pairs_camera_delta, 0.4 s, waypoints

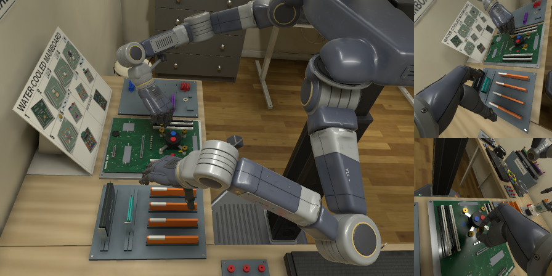R -147 -50 1060, -10 69 72, 77 52 -39, 5, tips 16 32 124, 16 59 125, 7 45 63, -10 42 56, -22 42 51. L -80 121 755, -10 69 72, 75 53 -40, 96, tips 15 12 123, 21 -106 124, 4 -106 125, -13 -107 122, -28 -104 102. Base. Camera 825, 10 -69 -72

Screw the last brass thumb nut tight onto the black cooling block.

R: position x=-1 y=+57 z=-41 rotation rx=+0.8 ry=-5.3 rz=-5.3 grip=-5 thumb thumb_x=+0 thumb_y=+13 thumb_z=-4 index index_x=+2 index_y=-14 index_z=-5 middle middle_x=+0 middle_y=+0 middle_z=+0 ring ring_x=+0 ring_y=+0 ring_z=+0 little little_x=+1 little_y=-1 little_z=+1 | base forward=+0 left=+0 turn_left=+0.0
